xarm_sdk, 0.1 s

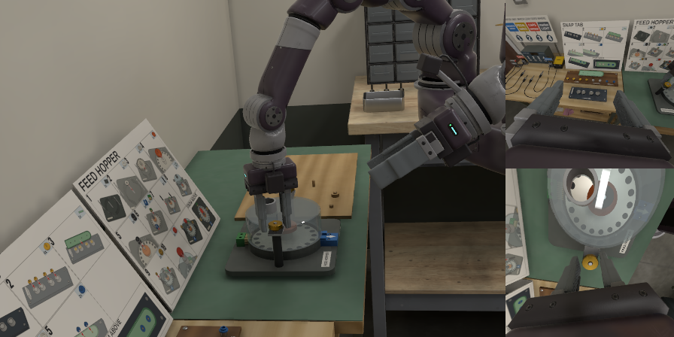R 487 -35 114, 0 0 -100, -100 -4 0, 37. L 400 350 338, 85 -15 -50, -29 -93 -23, 94. Base. Camera 699 1215 678, -13 -93 -33, -98 18 -10
right.set_servo_cartesian([487.1, -34.7, 114.0, -179.9, 0.1, -87.8])
right.set_gripper_position(339)
left.set_servo_cartesian([399.8, 349.8, 338.1, -155.5, -56.7, -38.3])
left.set_gripper_position(850)
base.move(0.0, 0.0, 0.0)

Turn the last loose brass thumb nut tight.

right.set_servo_cartesian([486.2, -35.2, 114.2, -180.0, 0.1, -59.3])
left.set_servo_cartesian([399.9, 349.8, 338.1, -155.3, -56.7, -38.4])
base.move(0.1, 0.2, 0.0)
